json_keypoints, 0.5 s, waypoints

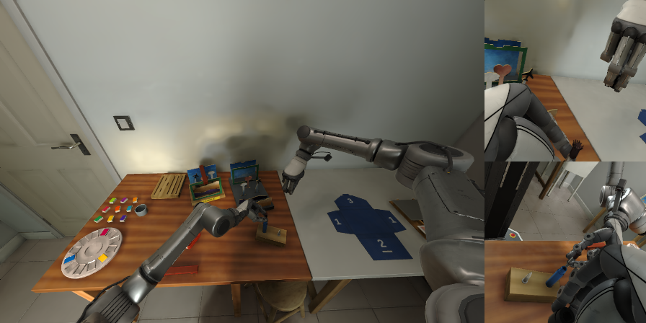R 602 -334 198, 0 0 -100, -51 86 0, 13, tips 16 35 134, 26 65 135, 7 64 135, -11 46 60. L 523 -189 146, -20 -76 -62, -97 25 0, 0, tips 17 -40 133, 18 -60 135, 7 -48 70, -11 -45 61. Base. Camera 142 -20 726, 79 -16 -59, -19 -98 0
{"right": {"points": [602.4, -334.7, 317.9, 610.8, -348.7, 197.8, 593.9, -319.8, 198.0], "thumb": [16.0, 34.8, 133.6], "index": [25.7, 64.7, 135.1], "middle": [6.8, 64.1, 134.7], "ring": [-11.1, 46.4, 60.0]}, "left": {"points": [546.7, -98.2, 220.7, 513.2, -186.6, 146.1, 532.5, -191.6, 146.0], "thumb": [16.8, -39.7, 133.5], "index": [17.7, -59.7, 134.8], "middle": [6.9, -47.9, 69.9], "ring": [-10.7, -44.8, 61.4]}, "base": [0.0, 0.0, 0.000]}

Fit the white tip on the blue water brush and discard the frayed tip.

{"right": {"points": [602.5, -334.5, 317.9, 607.5, -342.7, 197.9, 597.3, -325.4, 197.9], "thumb": [13.9, 52.4, 127.7], "index": [23.6, 53.8, 131.2], "middle": [6.6, 57.4, 132.0], "ring": [-11.0, 46.4, 59.9]}, "left": {"points": [557.6, -27.0, 246.1, 534.4, -90.7, 146.6, 554.4, -92.9, 145.4], "thumb": [18.5, -54.1, 128.1], "index": [19.6, -44.7, 128.8], "middle": [6.9, -48.9, 67.9], "ring": [-10.7, -46.8, 60.4]}, "base": [-0.2, -0.1, 0.000]}
